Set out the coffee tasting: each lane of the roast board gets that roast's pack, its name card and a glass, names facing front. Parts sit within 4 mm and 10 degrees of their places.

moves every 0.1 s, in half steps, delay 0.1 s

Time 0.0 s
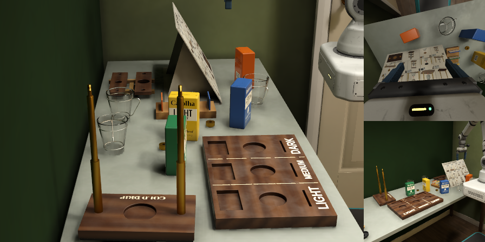C523 R541594720500600500495500400110e614486690

hold
R508510506
R521524519500496500500
R537546533500490500500
R552568548500484500500
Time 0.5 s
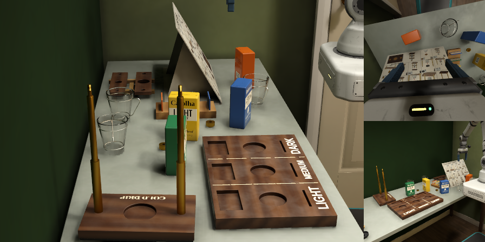C523 R544598723500600500497500400110e614487691

R558586554500478500500
R558596554500476500500
R547596542502478500500
R531590527502480500500
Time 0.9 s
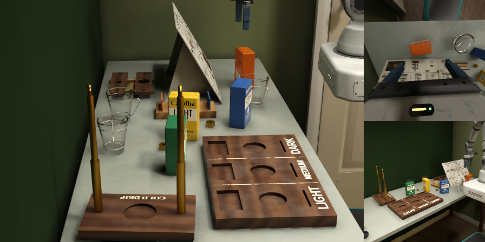C523 R556617734500600499513499401110e610489698

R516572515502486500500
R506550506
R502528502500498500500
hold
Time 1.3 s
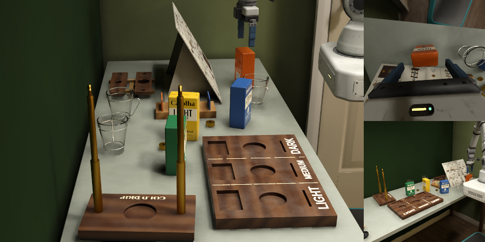C523 R559631737500600500522500402110e602494706

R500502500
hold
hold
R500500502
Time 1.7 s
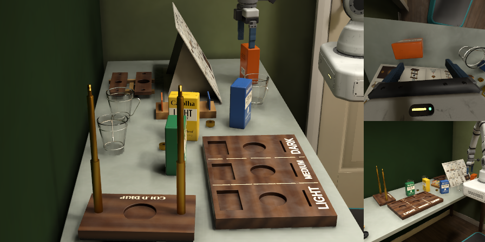C523 R559632737500600500522500402110e601495707

R504500510
R507498518
R507498522
R505500518
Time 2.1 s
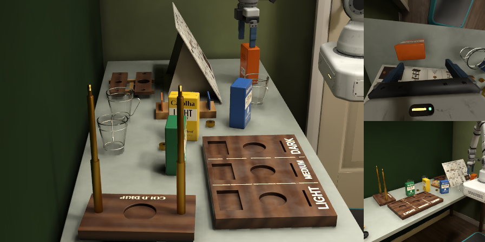C523 R560632740500600500522500402110e601495708

R502500510
hold
hold
R502500500
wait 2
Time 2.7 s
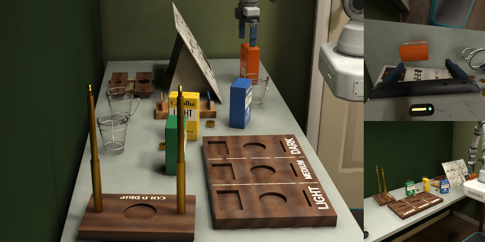C523 R561632742500600500522500402110e601496710

hold
R508498514500502500500
R513498528
R517506537
R517514535
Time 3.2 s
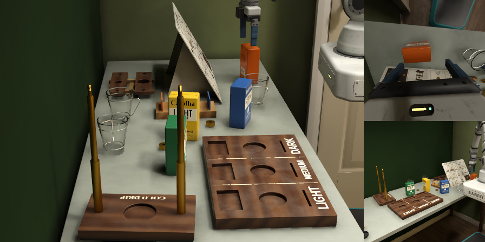C523 R562632745500600500521500402110e602496711

R511520524
R506522510
R500528502
R500534500
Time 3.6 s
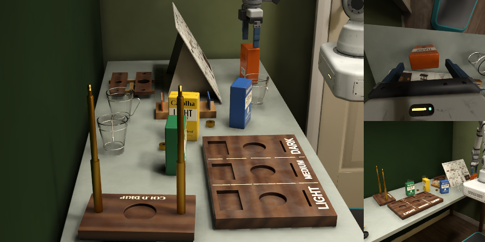C523 R565636750500600499521499402110e601498716

R500542502
R500546500
R500538500
R500526500500502500492
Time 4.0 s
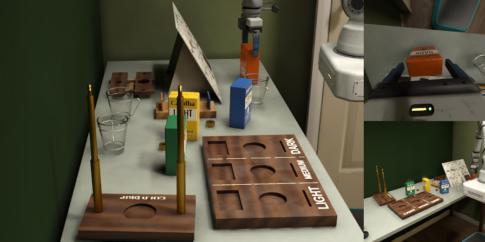C523 R565645750500600500521500402110e596503720

R500512500
hold
hold
R502500500500500502492
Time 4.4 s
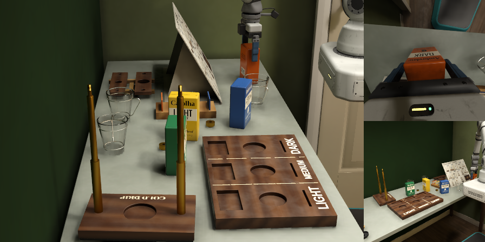C523 R564648750500600500520499402102e594505722

hold
R500500500502498500492
hold
R500500500500500500492
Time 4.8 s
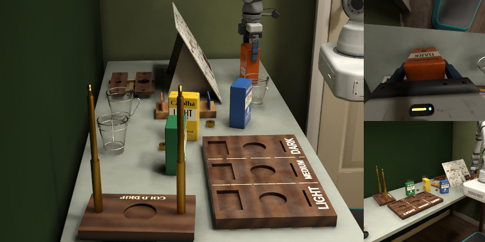C523 R565648750500600500521500402086e594505722

hold
R500500500
hold
R500496500500500500492
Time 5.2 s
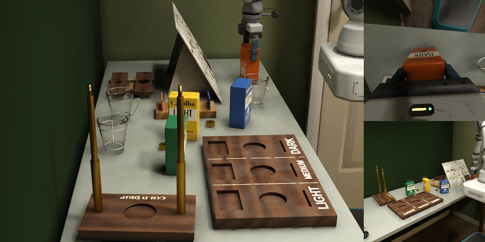C523 R565648750500600500521500402084e594505722

R500476500
R500450498
R500418496
R498396488
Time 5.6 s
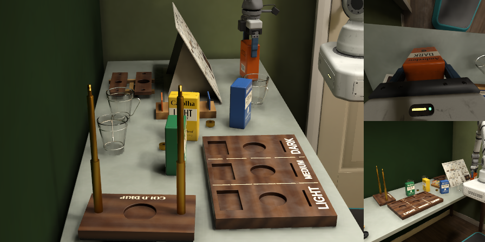C523 R564643750500600500521500402084e597502719

R491394462
R484406433500502500500
R477426407
R474444389498504500500
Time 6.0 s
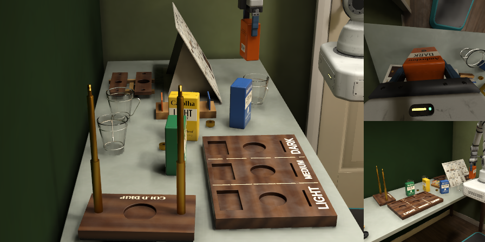C523 R563622742500600501520501402084e609491704

R472458381498504500500
R472468377498504500500
R470476375498504500500
R470482373498504500500
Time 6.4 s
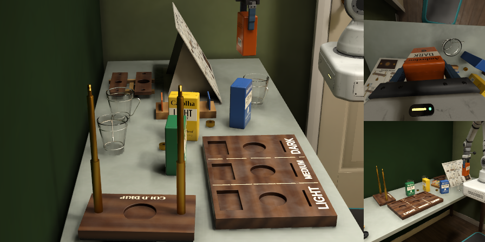C523 R556612717500600501517501401084e616486690

R470486373498504500500
R470488373498504500500
R468490373498504500500
R468494373498504500500
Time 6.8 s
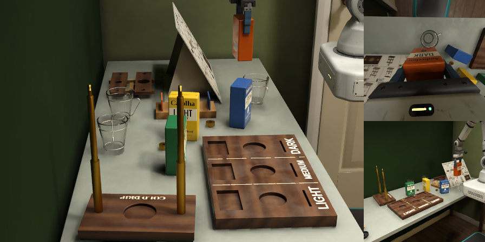C523 R550608690500600501514501401084e617485681

R468496373498504500500
R470498371498504502500
R470500371498504502500
R470502373498504500500
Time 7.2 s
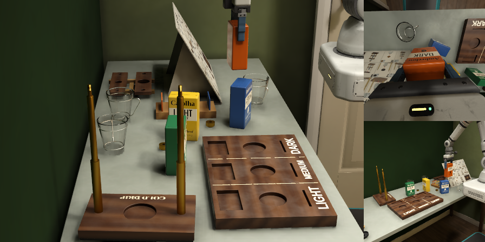C523 R543607663500600501511501401084e612486673

R468504373498504500500
R468508371498504500500
R468512371498506500500
R468516373
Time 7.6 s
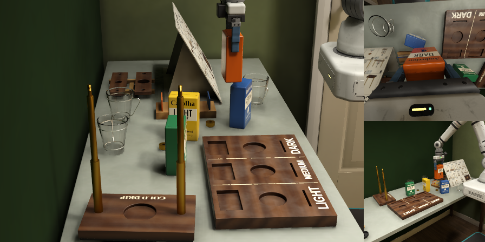C523 R537608635500600500508500400084e604491663

R470522375500504500500
R470530377500504500500
R472546383498504500500
R473562395
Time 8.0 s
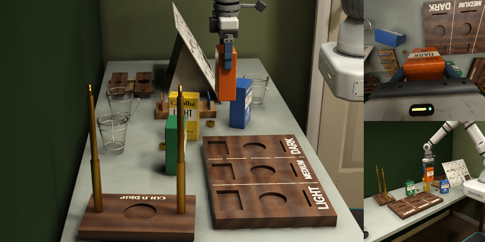C523 R530613608500600501504501400084e594499648

R482572425
R489576458
R495562482
R498544494
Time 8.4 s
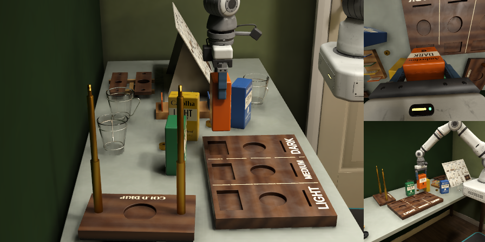C523 R526627592500600500503500400084e585511636

R500522500
hold
hold
hold
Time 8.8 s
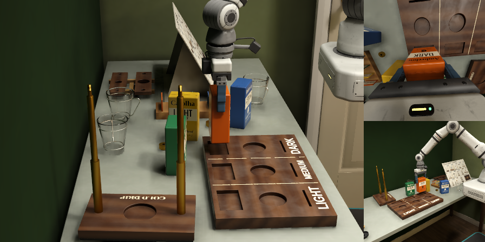C523 R526633591500600500504500400084e583514634

hold
R500522502
R500542504
R498538502
R500518500
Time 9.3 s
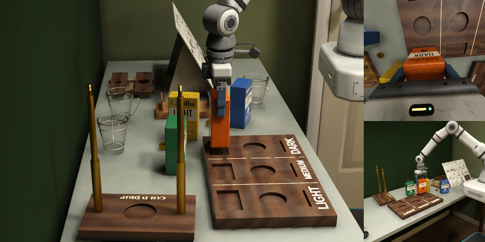C523 R526638592500600500504500400084e581516633

R502510500
R502510500
R500512500
R500512500500502500520
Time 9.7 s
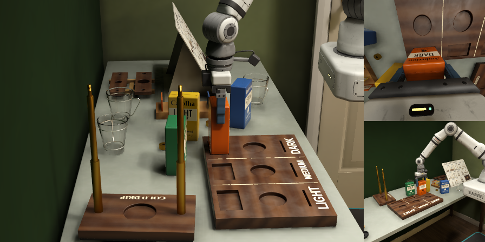C523 R526642592500600500504500400084e580518632

hold
hold
hold
hold
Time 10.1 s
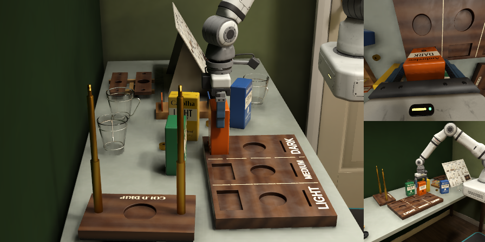C523 R525643592500600500503500400103e579519632

hold
R500496502
R500476502
R500454500
R502438500
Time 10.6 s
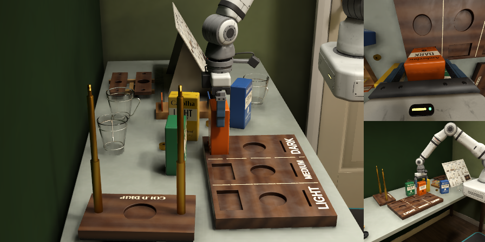C523 R525641592500600500503500400104e580518632

R504436504500500500506
R509448526500502500500
R518464553500506500500
R529480585500514500500
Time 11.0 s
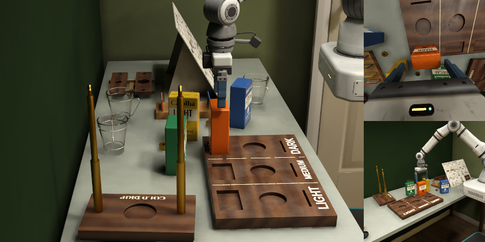C523 R526629594500600500502500400104e585511637

R536492611500522500500
R540502623502526500500
R542506623502526500500
R542512621500526500500
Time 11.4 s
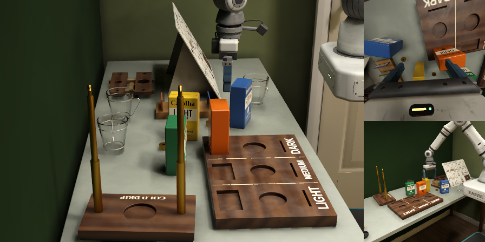C523 R534627616500600500488500401110e591501649

R540516619500526498500
R537520605502522498500
R529524585502516500500
R518526555502508500500
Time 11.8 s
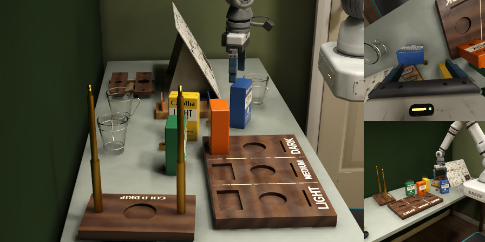C523 R543630641500600499469499405110e594496661

R509526530
R504516512
R502506504
R500500500500502500500
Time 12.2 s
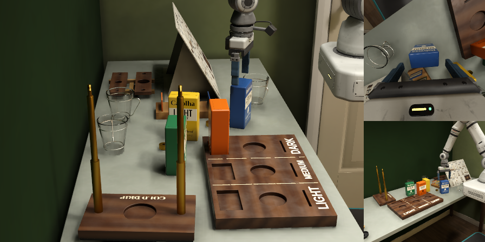C523 R545635649500600500466500406110e592496663

R500500500
R500500500500500500500
hold
hold
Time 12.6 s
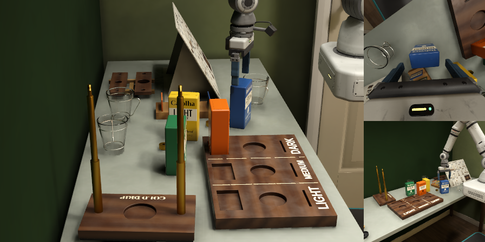C523 R545635649500600500465500406110e592496663

R502516500
R502534500
R502548498
R502552498500498500492
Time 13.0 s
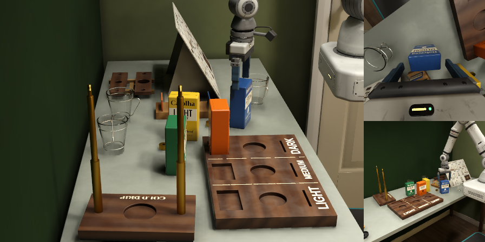C523 R546640649500600500466500406110e589498662

R502544500
R500530500
R500514500500500502492
R500504500
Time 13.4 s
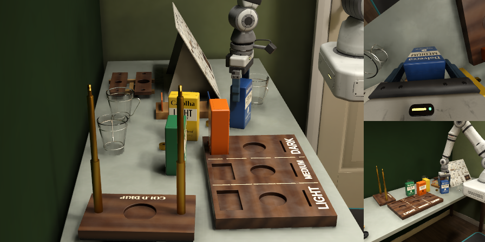C523 R546648649500600500466500406098e582504660

R502500500500500500492
hold
R500500500500500500492
hold
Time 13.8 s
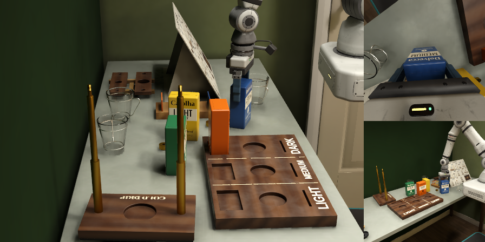C523 R546648649500600500466500406085e582504660

R500500500500500500492
hold
R500500500500500500492
R500496500
R502478500
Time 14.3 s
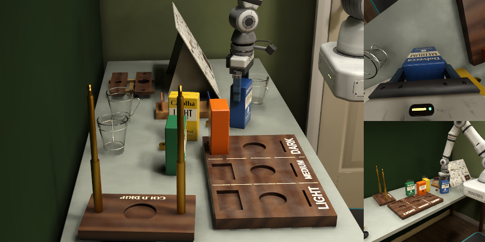C523 R546648649500600500466500406084e582504660

R506458494
R527446471500498500500
R548444444500496500500
R561450420500492500500
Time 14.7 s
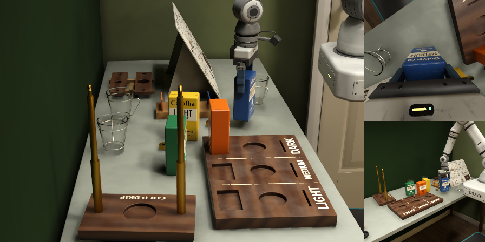C523 R550640645500600500467500406084e589499660

R563462404500488500500
R558472390500486498500
R548478381498486498500
R532484377498486500500
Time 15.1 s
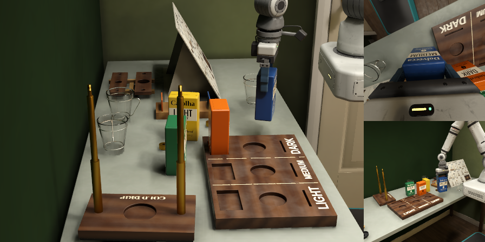C523 R562632623500600501476501403084e602494652

R516488376498486500500
R496490374498486500500
R478492375498486500500
R456494379500488500500
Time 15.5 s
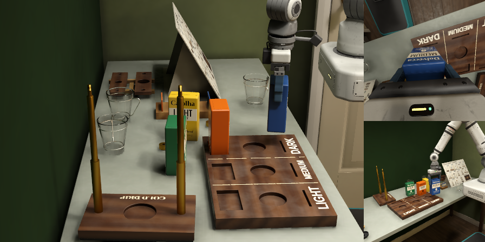C523 R564630597500600500486500401084e605497640

R440496386500488500500
R423500397498486500500
R413502409498486500500
R403504421498488500500
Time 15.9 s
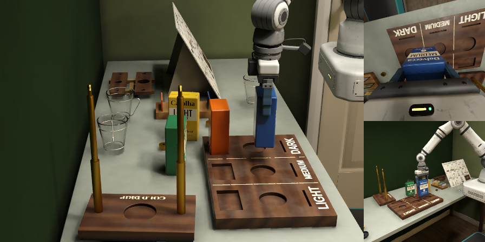C523 R550629573500600501496501400084e598508627

R402508433498488500500
R412512449498492502500
R427514466500496502500
R455518481
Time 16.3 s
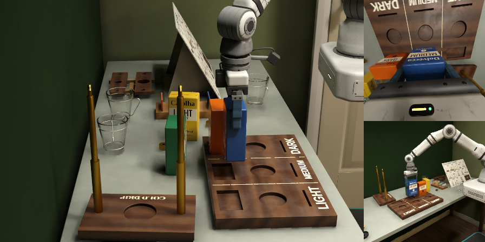C523 R531632560500600500503500400084e587523619

R476522491
R492514498
R498504500
hold
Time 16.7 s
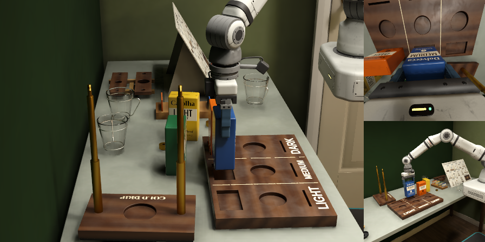C523 R526636558500600500503500400084e582531616

hold
hold
R500512498
R502526498
R502528498
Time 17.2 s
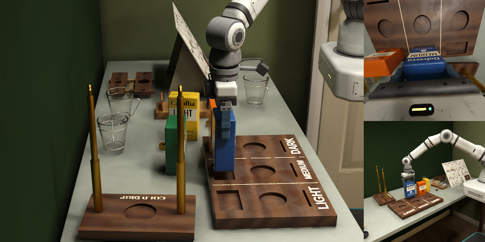C523 R526638558500600500503500400084e582531616

R502518500
R500512500
R500510500
R500510500
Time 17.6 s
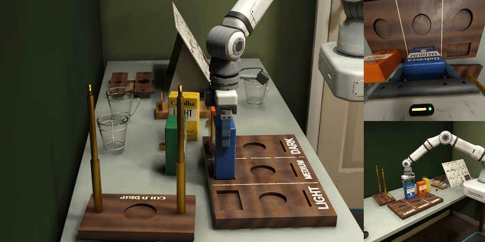C523 R526642558500600500503500400084e581534615

R500510500498500500520
R500506500
hold
hold
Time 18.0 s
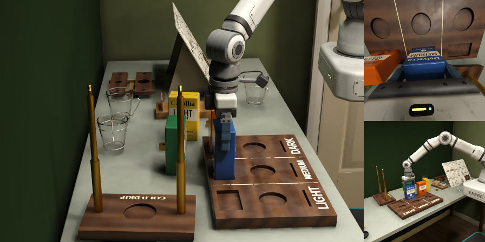C523 R526644557500600500503500400093e581535614

hold
hold
R500496500
R500478500
R502456500
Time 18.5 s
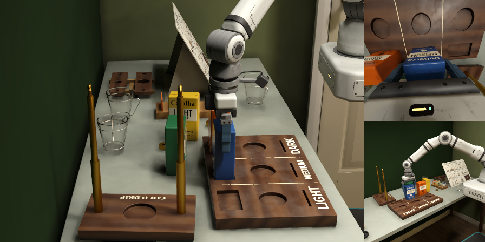C523 R526644557500600500503500400104e581535614

R502440502
R500438504500500500492
R491448520
R485462544502502502500
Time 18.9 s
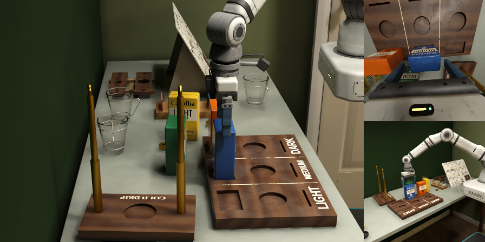C523 R526632558500600499503499400104e583529617

R474478575502504506492
R465488599500506510492
R458494615500508512492
R456498621502510512492
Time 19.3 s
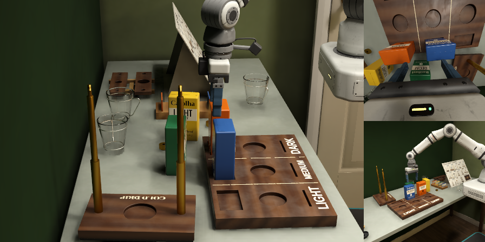C523 R521627573496600500500500400088e583520626

R456504621502512512495
R456508619502512512500
R458510619502510512500
R458512615502508512500
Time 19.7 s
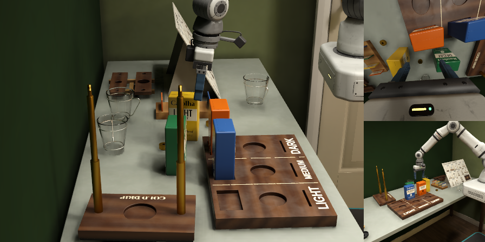C523 R511628599487599501492500400078e581513639

R465516599502508510500
R471520579502506506500
R482524551502504504500
R489522528
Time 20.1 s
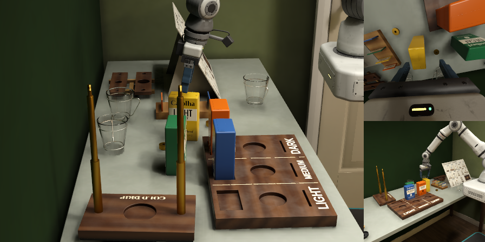C523 R504631621480598502487499401078e578511648

R496514512
hold
hold
hold
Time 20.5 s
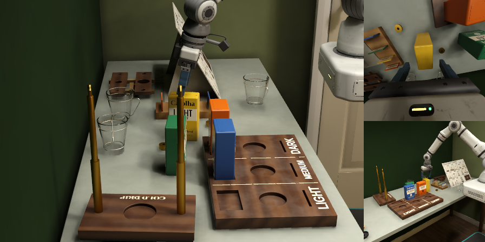C523 R502634624479598503486500401078e576512650

hold
R500518500
R498536500
R498550500
R498554500500500500492
